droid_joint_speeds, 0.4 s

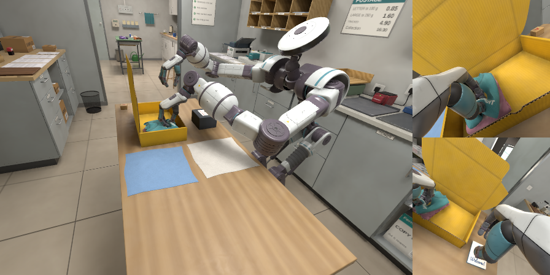R joints 108 59 -49 108 64 -89 39, 778 -329 178, 1 0 -100, 100 1 1, 31, tips 22 32 153, 30 84 155, 6 84 155. L joints 111 20 -67 93 40 -91 63, 860 -55 54, 4 0 -100, -100 -1 -4, 0, tips 20 -51 151, 30 -70 155, 6 -68 153. Torso joints 286. Base. Camera 1065 842 525, -37 -77 -52, -92 39 7

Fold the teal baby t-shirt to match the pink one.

[0.00, 0.00, 0.00, 0.00, 0.00, 0.00, 0.00, 0.74, 0.000, 0.000, 0.000, 0.000, 0.000, 0.000, 0.000, 0.000, 0.000, 0.02, 0.01, 0.01, 0.05, -0.05, -0.01, 0.02, 1.00, 0.000, 0.000, 0.000, 0.000, 0.000, 0.000, 0.000, 0.000, 0.000, 0.000, 0.000, 0.000, 0.000]
